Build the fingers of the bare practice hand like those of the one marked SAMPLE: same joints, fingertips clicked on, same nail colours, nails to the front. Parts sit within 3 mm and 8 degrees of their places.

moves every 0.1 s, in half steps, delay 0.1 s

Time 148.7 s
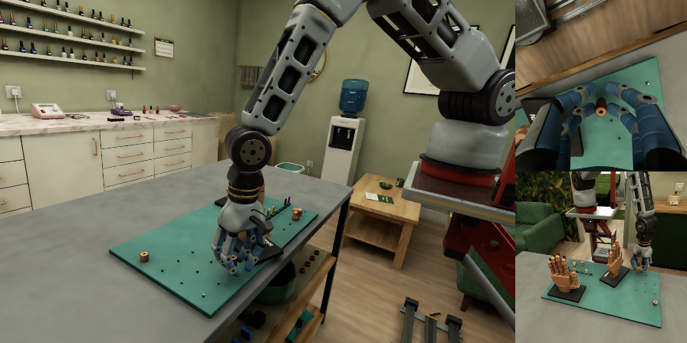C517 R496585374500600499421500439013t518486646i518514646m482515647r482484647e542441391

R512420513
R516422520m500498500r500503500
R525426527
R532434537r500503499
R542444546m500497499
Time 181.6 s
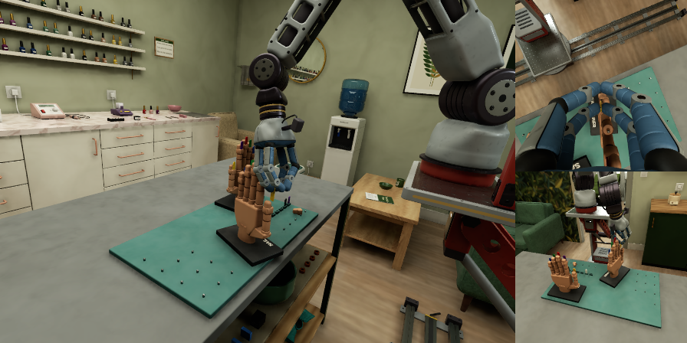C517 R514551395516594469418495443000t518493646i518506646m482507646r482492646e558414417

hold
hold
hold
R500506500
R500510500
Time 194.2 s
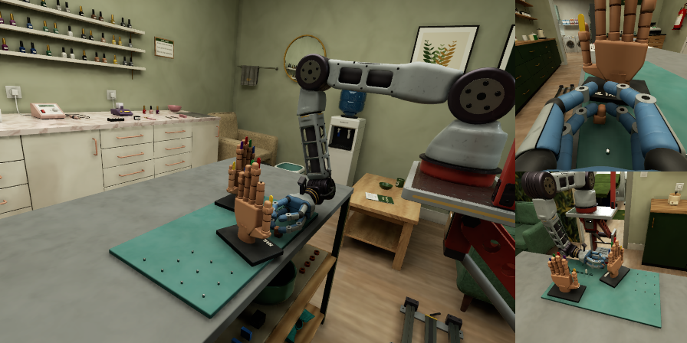C517 R522587422438516423422501563008t518488646i518512647m482513647r482488646e545484482

R515502508r500508497
hold
Rt500498500i500502500m500492496r500506497
Rt500494500i500506500m500496496r500502497
Rt500491500i500509500m500500497r500497498
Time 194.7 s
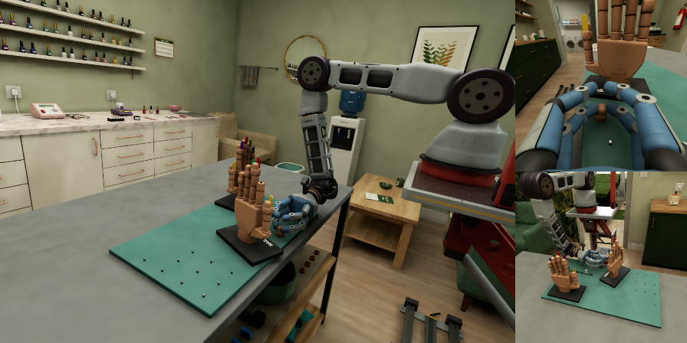C517 R523587423438516423422501563010t518487646i518513647m482514647r482488646e546485484

Rt500491500i500509500m500504498r500493499
Rm500505499r500492500
Rm500506500r500493501
Ri500502500m500506502r500495502
hold
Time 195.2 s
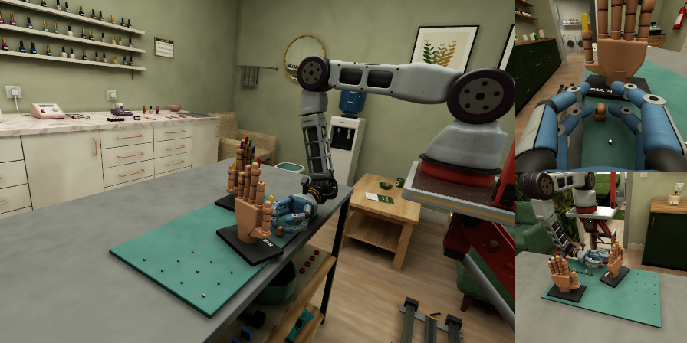C517 R523587423438516423422501563030t518477647i518522647m482520645r482479646e546485484

Rm500503502
hold
R502498502
R507486509
R514472518
R521460526
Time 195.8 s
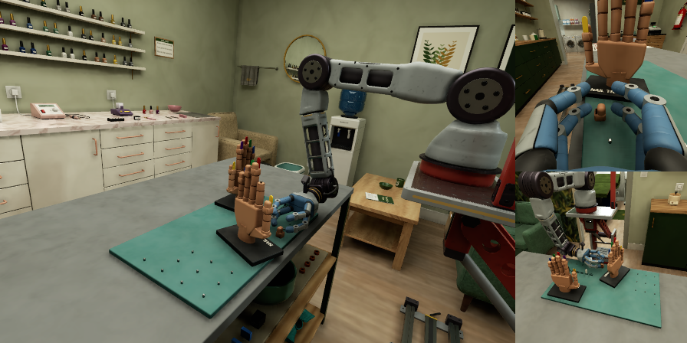C517 R525584425438516423422501563030t518477647i518523647m482523647r482477647e548482486

R525456527
R516468520
hold
hold
hold
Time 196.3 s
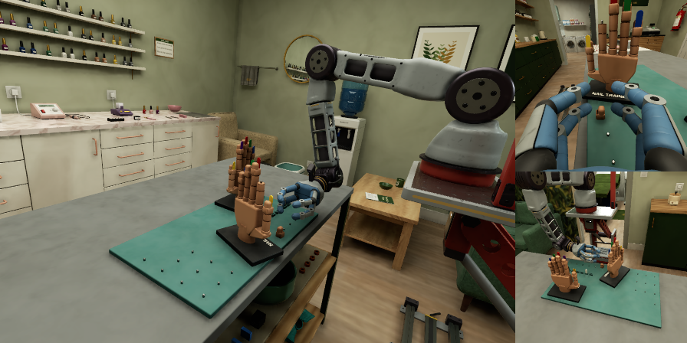C517 R528578429438516423422501563030t518477647i518523647m482523647r482477647e553475490

hold
R500488498502500500500
R498476496505500495500
R495476493515500490500
R491488489524502483500t500502500i500498500m500498500r500502500
R490498487528502481500t500505500i500495500m500495500r500505500
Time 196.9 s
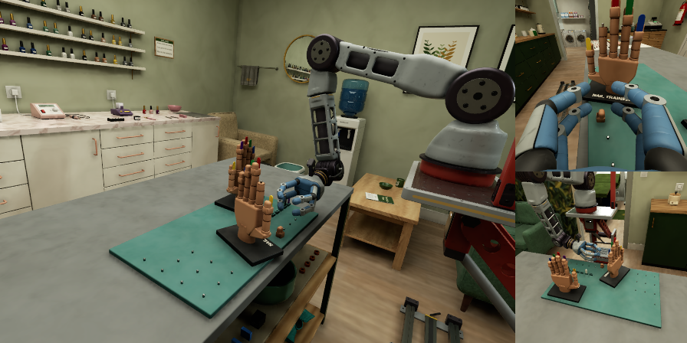C517 R527575428439524425422500563030t518477647i518523647m482523647r482477647e553469488

R492500487528502479500m500495500r500505500
R493502489530502478500t500504500i500495500m500495500r500505500
R492502487530502478500t500503499i500495498m500495498r500505498
R491502489530502478500t500501500i500499500m500498500r500501500
R491504489530502478500t500502499i500498499m500497499r500503499
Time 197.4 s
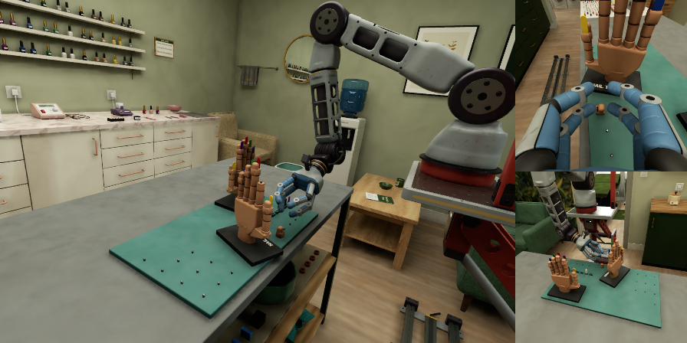C517 R525576425445555437424497564017t518483646i518516646m482516646r482484646e549448471

R493504489530502480500t500504499i500494498m500493498r500507498
R493506489530502480500t500500501i500500501m500499500r500501500
R493504489530502478500t500499501m500502501r500498501
R491506489530502478500
R491506489530502478500m500503501r500497501
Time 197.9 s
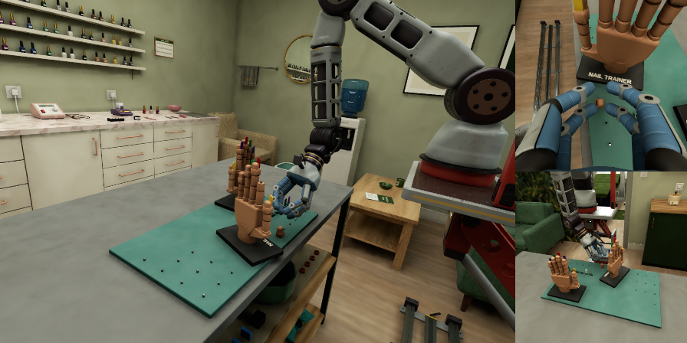C517 R523578422456578456424494565016t518484647i518516647m482515646r482485646e547434452

R491508489530502478500
R490508487530502478500
R490510487530502478500
R493510489528502481500
R493510489524500483500
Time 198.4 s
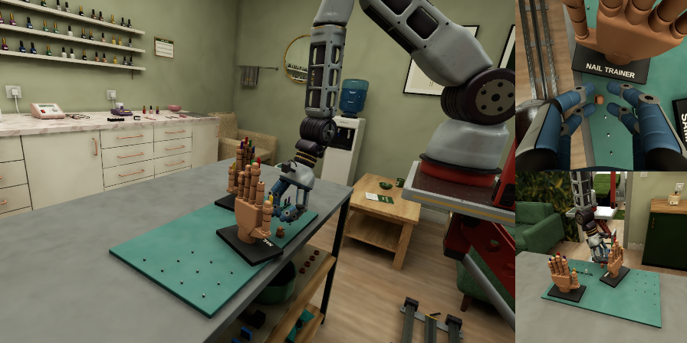C517 R521581420470592476424491564017t518484647i518516647m482516647r482484647e547429436

R493508493517500488500
R495506495511502493500
R498506496
R498508496504500498500
hold
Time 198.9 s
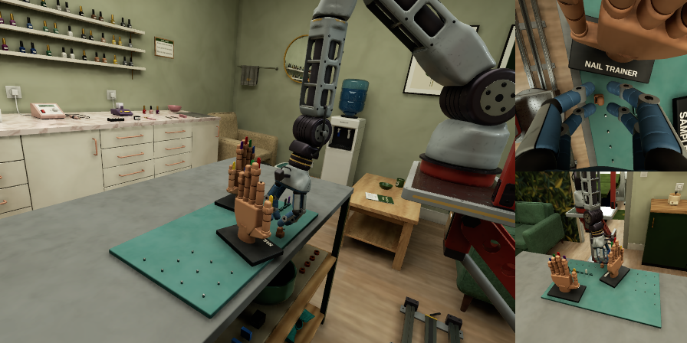C517 R520583419477596487424490564017t518484647i518516647m482516647r482484647e546428427

hold
hold
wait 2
R498508498
R496514496498502502500
R496524496
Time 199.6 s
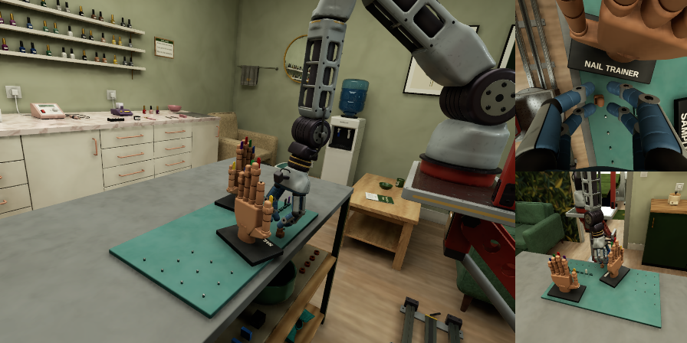C517 R520584418477597488423490563017t518484647i518516647m482516647r482484647e546429426

R498526498t500502500i500498500m500498500r500502500
R498524500t500505500i500494500m500495500r500505500
R500516500t500505500
Rt500505500i500494500m500495500r500505500
Rt500505500i500494500m500499500r500499501
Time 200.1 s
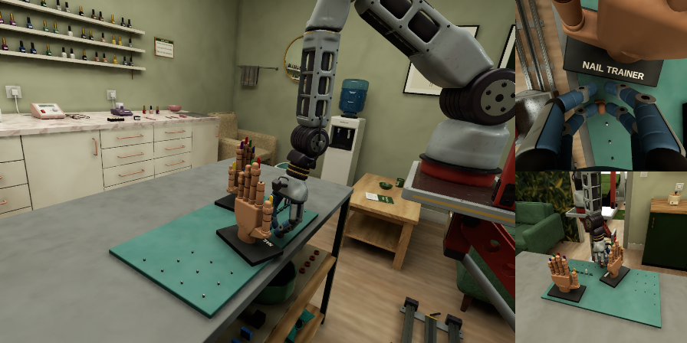C517 R520589418476596487424490564007t518488647i518511647m482514647r482488646e542434426

R500504500t500505500i500494499m500499499r500498500
Rt500505500i500495499m500499499
Rt500501499i500497498m500494498r500504499
R502500500t500503498i500494497m500491497r500508498
R502496500t500502498i500495498m500493498r500506499
R500490500t500502499
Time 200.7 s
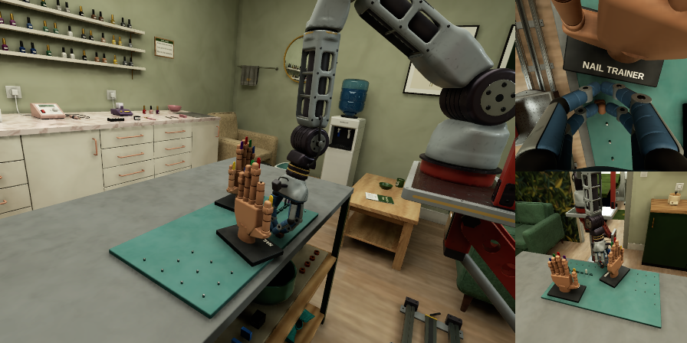C517 R520589418476596487424490564000t518493646i518506646m482513646r482488646e542434426

R500482500
R500466500
R500444500
R498426498500498500500
R498422496498494500500
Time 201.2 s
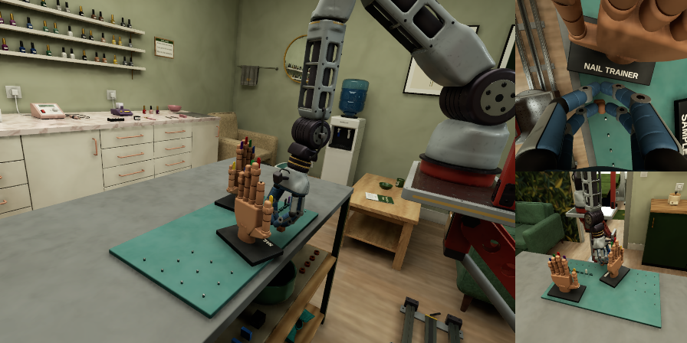C517 R520580418476596487424490564000t518493646i518506646m482513647r482488647e549424426

R495424495496492500500
R495428495498490500500
R495436493498486500500
R495442491498482500500
R495444491500480500500
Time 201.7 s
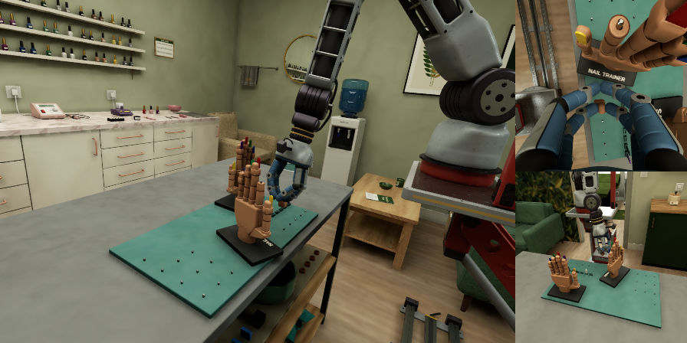C517 R519562416477596483419490557000t518493646i518506646m482513647r482488647e563410425

R494442487500474500500
R492444485500466500500
R492452485500460500500
R494460487500460500500
R494466487500460500500
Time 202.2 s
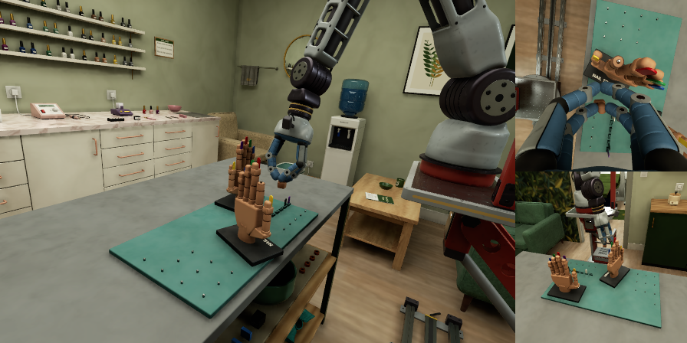C517 R517548413482596478406490533000t518493646i518506646m482513647r482488647e572403424

R495470489500462500500
R495474489500462500500
R493476489500460502500
R493478489500460502500
R495480489502462500500
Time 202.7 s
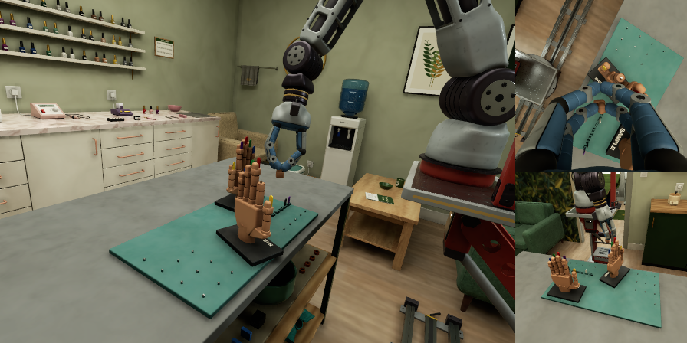C517 R516541410489596474401489503000t518493646i518506646m482513647r482488647e575402424

R495480489502462500500
R493480489500460500500
R493482489500460500500
R493482489500462500500
R490482487500462500500
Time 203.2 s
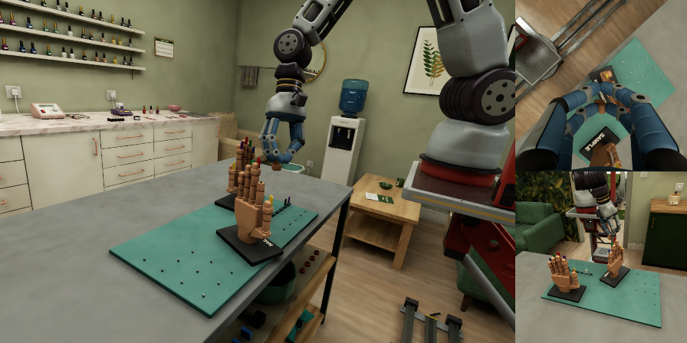C517 R515536407498596473406489469000t518493646i518506646m482513647r482488647e575402422

R488486487500462500500
R488498485502466500500
R488506485502472500500
R493518489500484500500
R495524495
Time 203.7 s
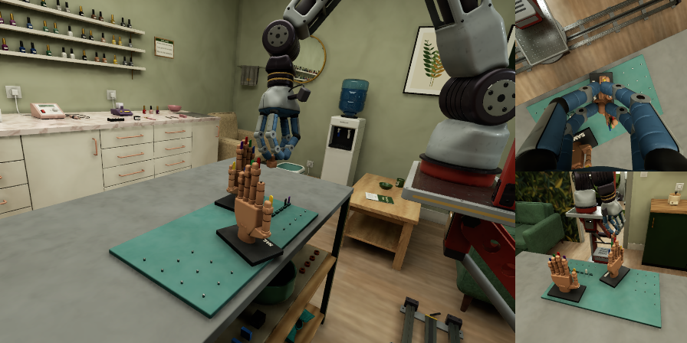C517 R512535403507596475421490440000t518493646i518506646m482513647r482488647e571404420

R498522498
R498514498
R500506500
hold
hold
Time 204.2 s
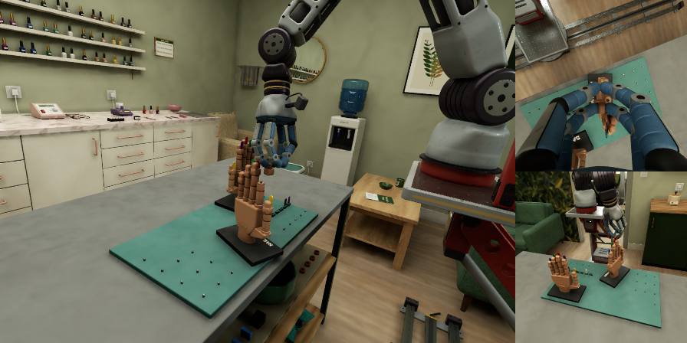C517 R512539403506596474421489440000t518493646i518506646m482513647r482488647e569406420

hold
hold
R493502495
R487506489
R482508486500498502500
R484508488
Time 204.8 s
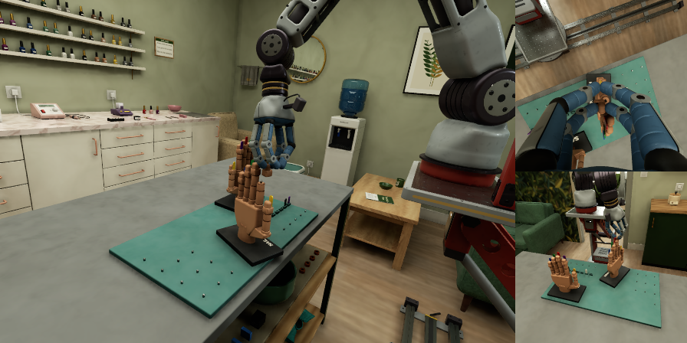C517 R510539401506596474421489440000t518493646i518506646m482513647r482488647e567407419

R487504491
R491504495
R498506496
R500510498
R500508500
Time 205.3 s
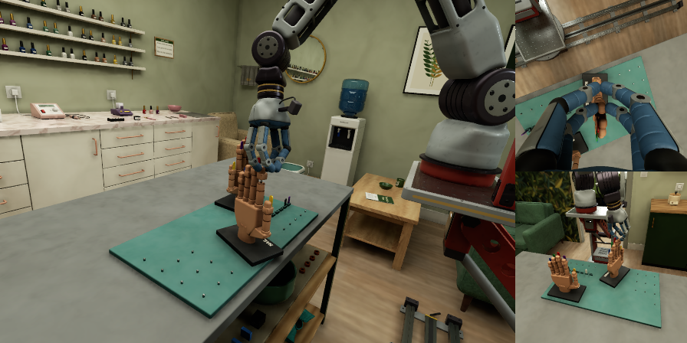C517 R508541400506596474421488439000t518493646i518506646m482513647r482488647e566408418

R500506500
R500506500
hold
hold
hold
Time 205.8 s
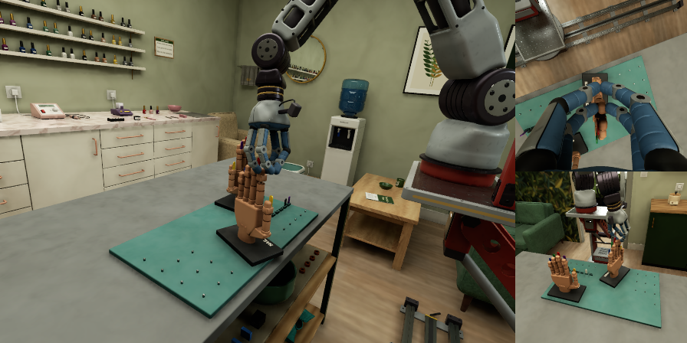C517 R508542400506596474421488439000t518493646i518506646m482513647r482488646e565409418

R500508498
R500512498
R500516498
R500518498
R500520498
R502522498498500498500
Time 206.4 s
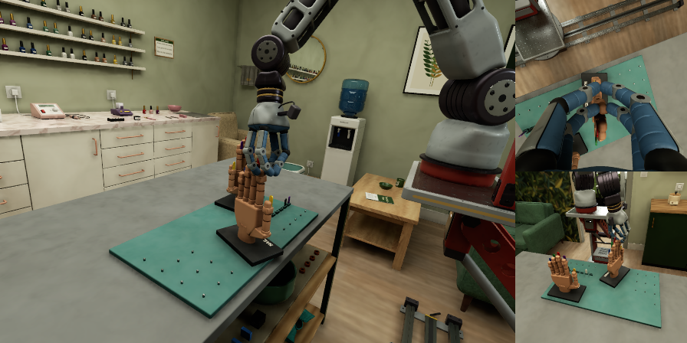C517 R507543400505597475421488439000t518493646i518506646m482515647r482490645e564409418

R502526498
R502528498r500502501
R502532496
R500534496
hold
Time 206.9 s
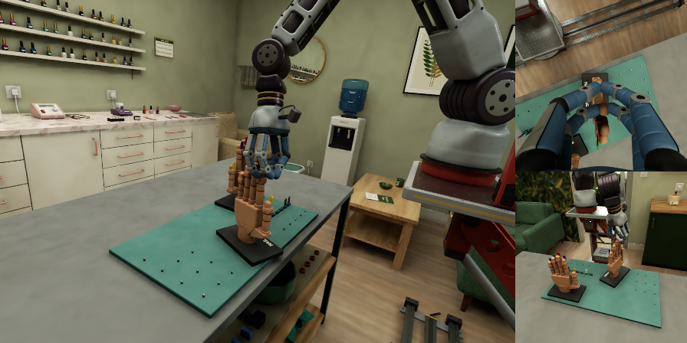C517 R508545400505597475421488439000t518493646i518506646m482516647r482491642e563410418

R498526496
R498514498
R498502498
R498496500
R498494500
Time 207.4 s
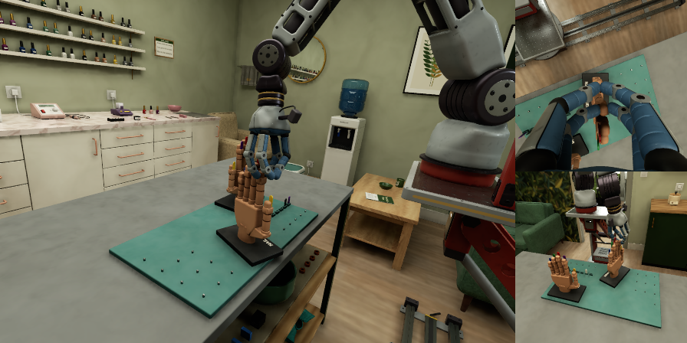C517 R508545400505597475421488439000t518493646i518506646m482516648r482491642e563410418

R500496500
Rm500491497
hold
hold
hold
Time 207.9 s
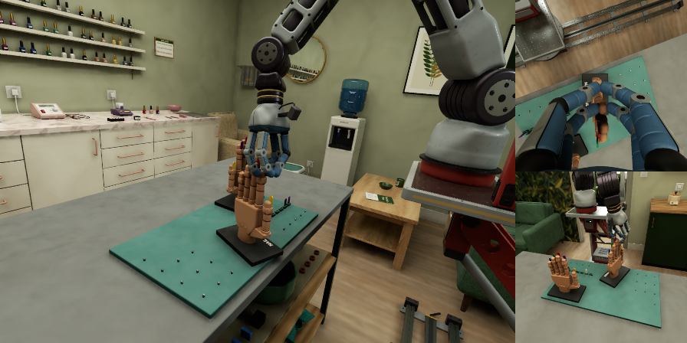C517 R508543400506596474421488439000t518493646i518506646m482515648r482490646e564409418

Ri500497498
R500500500
R500496500
R500490500t500501499i500498499m500492497
R500484500t500499500i500501500m500494498r500502500
R500474500t500496500i500505501m500498499r500499500
R500462500t500495501i500506501m500501500
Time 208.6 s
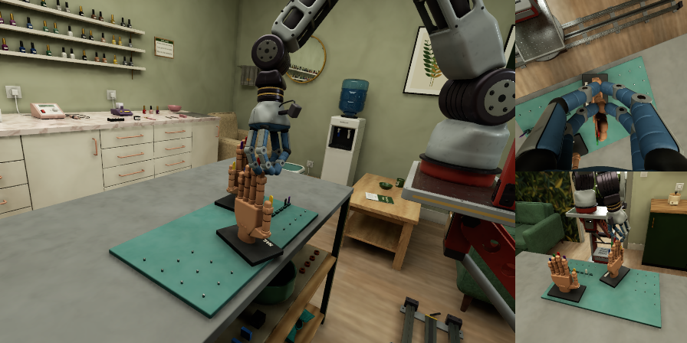C517 R508541400506596474421488439000t518492646i518507646m482511646r482489646e566408418

R503448510500502500500
R509434525500506500500t500498500
R518454550498516498500
R527502573498526496500
R530546585497534494500
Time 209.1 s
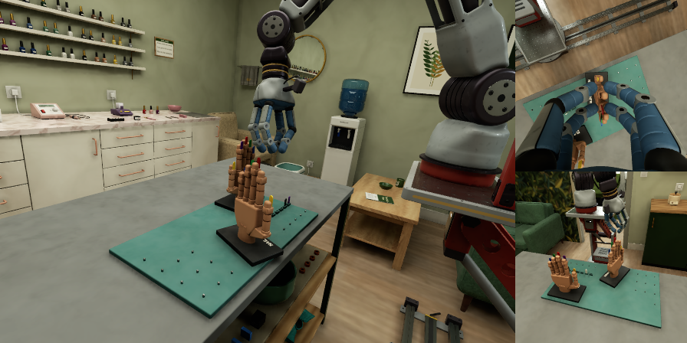C517 R510529407504596472417488445009t518487646i518512647m482512646r482488646e574402423

R530560583498540496500
R527560577498542496500
R526556571498540496500
R524554568497540494500
R524552566497540494500
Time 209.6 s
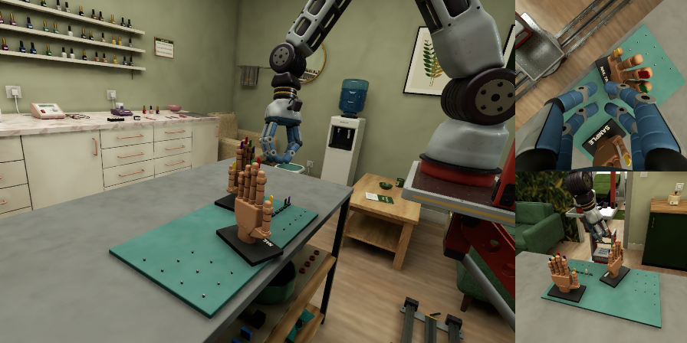C517 R517544427498595469403490477009t518487646i518512647m482512646r482488646e570406436

R520552566498540496500
R522550566498540496500
R522552568498540496500
R522552570498540496500
R524554572498540496500
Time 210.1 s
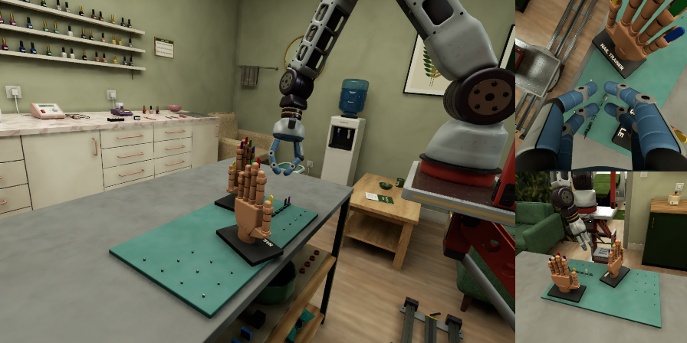C517 R522555442491594468401494509009t518487646i518512647m482512646r482488646e566412447

R525556574497540494500
R527560579497540494500
R528564585498538496500
R528562581500532496500
R524556570500524498500
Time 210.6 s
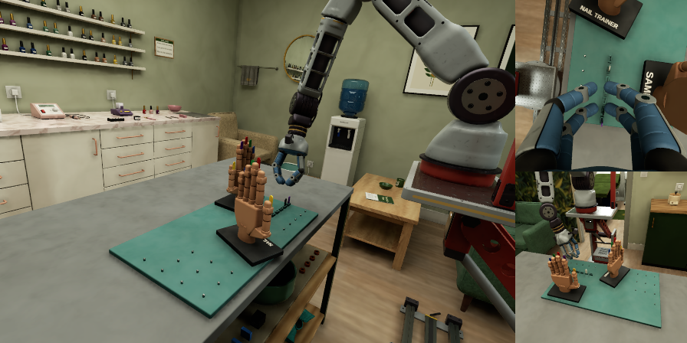C517 R528570462484594469409499542009t518487646i518512647m482512646r482488646e564422464

R520544552500516498500
R514530537
R507518521
R503512512
R503508506
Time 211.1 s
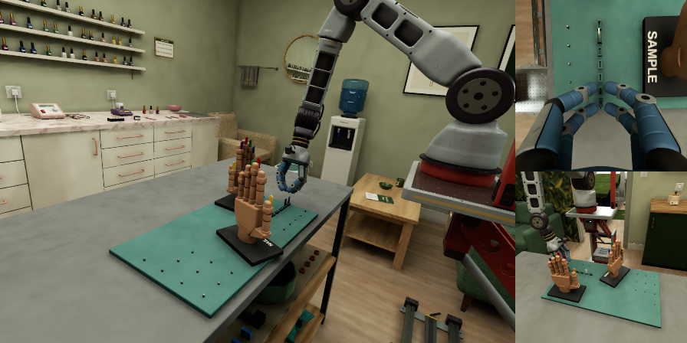C517 R532580474482594471415500553009t518487646i518512647m482512646r482488646e564431476

hold
R500500500
hold
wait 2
R500506498
R501514494500498500500
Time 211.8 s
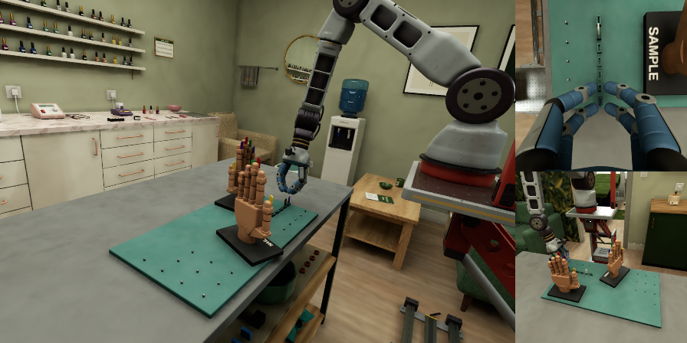C517 R533582475482594471415500553009t518487646i518512647m482512646r482488646e564432477

R502522496
R502522498t500501500i500498500m500499500r500501500
R500520500t500505500i500494500m500496500r500505500
R500514500
Rt500505500i500494500m500495500r500505500
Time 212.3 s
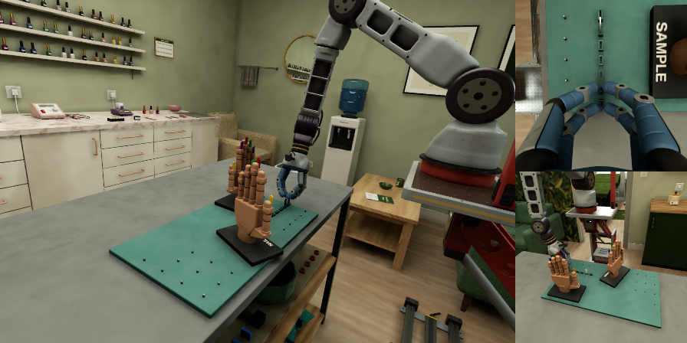C517 R533587474482594471415500553001t518491646i518508647m482510646r482491647e562436478

Rt500505500m500495500r500505500
R500500500m500495500
Rt500502499i500494497m500496498r500505498
Rt500502498m500496497r500505497
Ri500493497m500496497
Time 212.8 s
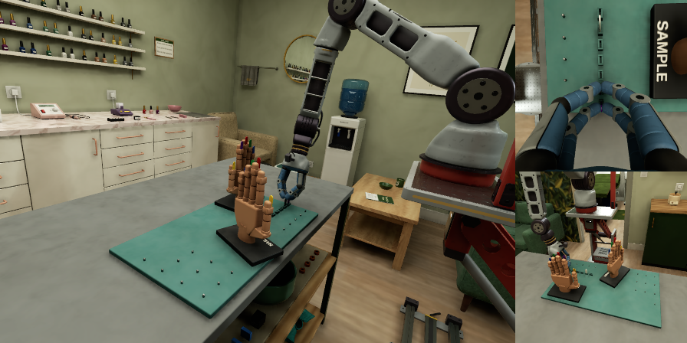C517 R533587474482594471415500553000t518493647i518506647m482508647r482493647e562436478

hold
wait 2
R500490500
R500476496
R494458483500496502500
R486446463500490502500
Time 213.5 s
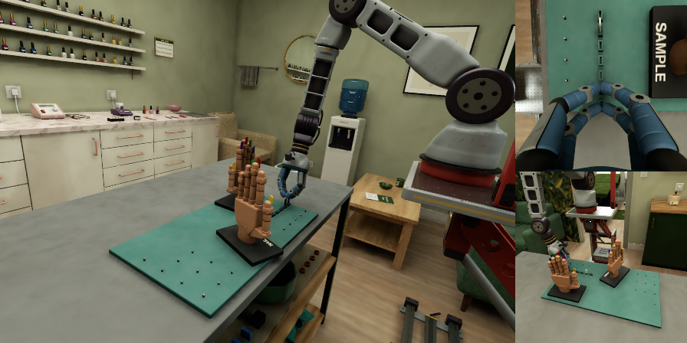C517 R533585474482594471415500553000t518493646i518505647m482508646r482493646e563434477

R477436440500480500500
R471432423500470498500i500495497
R470434417500464500500
R472438419498460500500
R475444426498460500500t500502498i500496498
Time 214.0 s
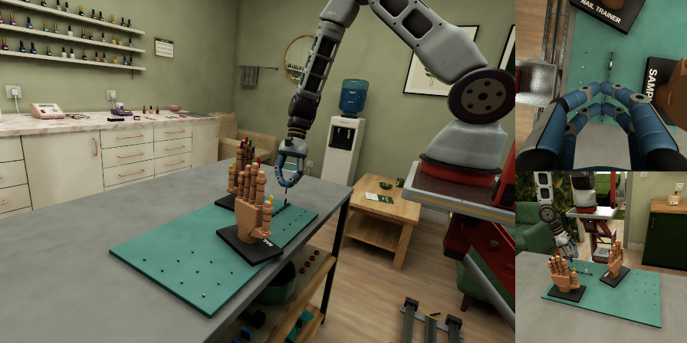C517 R527568457489594468405499532000t518493646i518505646m482508646r482493646e563419458

R474446431500460498500
R476448432500460500500t500502499
R476448434498458500500
R478450436498458500500
R476450436498460500500
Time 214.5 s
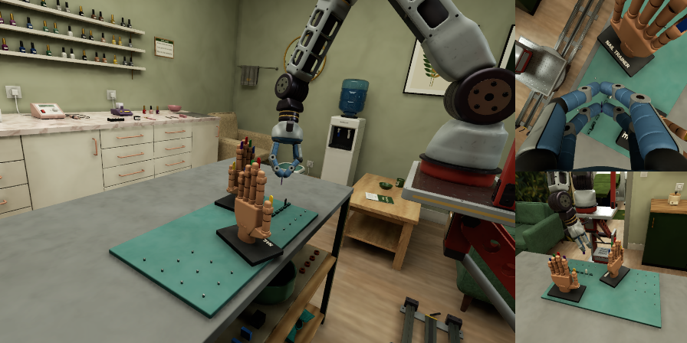C517 R522555441500594466400500500000t518492646i518505646m482508646r482493646e564413446

R476450434500460500500
R476448434500460500500
R474446431500460500500
R474444429498460500500
R471440421498460498500
